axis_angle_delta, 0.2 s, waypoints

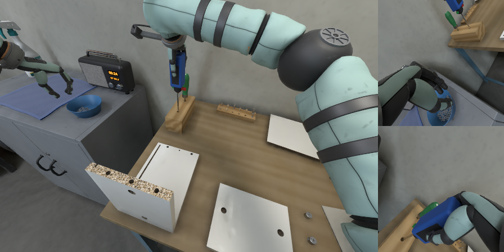R 660 -109 242, 7 -2 -100, 83 -55 7, 37, tips 12 10 104, 18 60 105, 4 60 105. L 668 256 187, 0 0 -100, -66 75 0, 18, tips 13 -24 105, 20 -55 105, 6 -55 105. Base. Head -14 32. Camera 180 -21 441, 71 -21 -68, -24 -97 5

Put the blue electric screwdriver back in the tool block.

right position: 0.0 0.1 -0.2; gripper: 2.2; thumb: 0.1 1.6 -0.2; index: 0.0 -1.2 -0.4; middle: 0.0 -0.9 -0.4
left position: 0.0 0.0 0.0; gripper: 1.8; thumb: 0.0 0.0 -0.1; index: 0.0 0.1 0.0; middle: 0.0 0.0 0.0
base: 0.0 0.0 0.0
